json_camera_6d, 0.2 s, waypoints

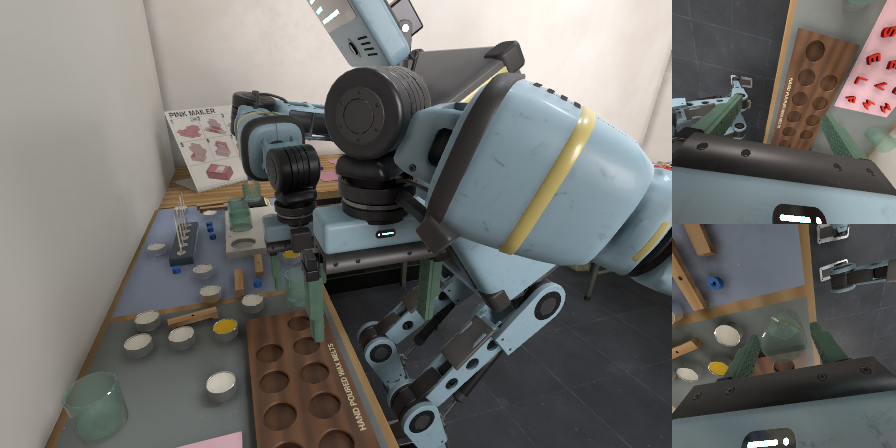R -65 101 677, 2 92 40, 96 -13 25, 70. L 39 97 391, 2 92 40, -96 12 -24, 110. Base. Camera 408, -2 -92 -40
{"right": {"position": [-0.065, 0.101, 0.677], "rotation": [-0.280, -0.377, 0.883, 0.960, -0.130, 0.248], "gripper": 0.070}, "left": {"position": [0.039, 0.097, 0.391], "rotation": [0.270, 0.379, -0.885, -0.963, 0.122, -0.242], "gripper": 0.110}, "base": [0.000, 0.000, 0.000]}

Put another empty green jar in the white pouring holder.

{"right": {"position": [-0.065, 0.102, 0.677], "rotation": [-0.279, -0.377, 0.883, 0.960, -0.129, 0.248], "gripper": 0.070}, "left": {"position": [0.039, 0.097, 0.391], "rotation": [0.270, 0.379, -0.885, -0.963, 0.122, -0.242], "gripper": 0.110}, "base": [0.000, 0.000, 0.000]}
